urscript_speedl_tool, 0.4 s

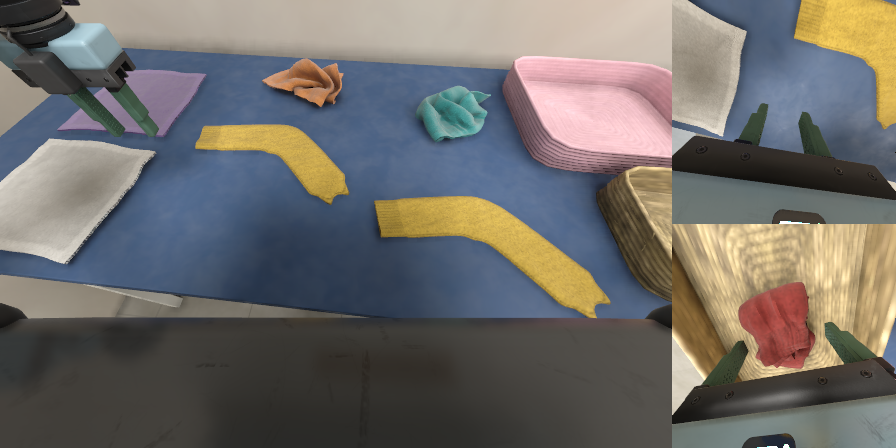R 755 320 146, 1 100 1, 10 -1 100, 108. L -321 233 304, 0 100 0, 100 0 0, 44. Base. Head 0 61. Camera 376, 0 88 48, 100 0 0

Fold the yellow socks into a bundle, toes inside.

speedl(in_tool([0.008, 0.003, -0.134, 0.00, 0.00, 0.00]), a=5) # right
rq_move(4) # right
speedl(in_tool([0.000, 0.000, 0.000, 0.00, 0.00, 0.00]), a=5) # left
rq_move(152) # left
set_base([0.000, 0.000, 0.000])
set_head([0.00, 0.00])
